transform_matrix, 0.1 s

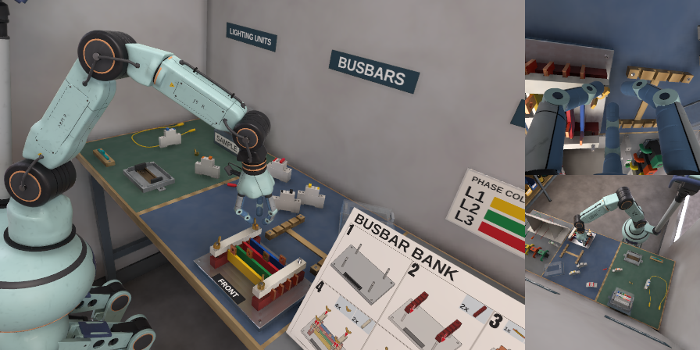R 362 -390 95, 15 -5 -99, 93 -34 15, 26, tips 0 -21 147, 18 10 147, -18 11 146. Base. Camera -172 -923 654, 61 61 -50, 74 -66 9
matrix: 0.343 0.928 0.146 0.362 0.939 -0.339 -0.051 -0.390 0.002 0.154 -0.988 0.095; gripper: 0.026; thumb: 0.000 -0.021 0.147; index: 0.018 0.010 0.147; middle: -0.018 0.011 0.146
base: 0.000 0.000 0.000

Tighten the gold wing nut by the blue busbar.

matrix: 0.486 0.863 0.136 0.364 0.874 -0.480 -0.073 -0.393 0.002 0.154 -0.988 0.095; index: 0.018 0.010 0.146; middle: -0.017 0.010 0.146
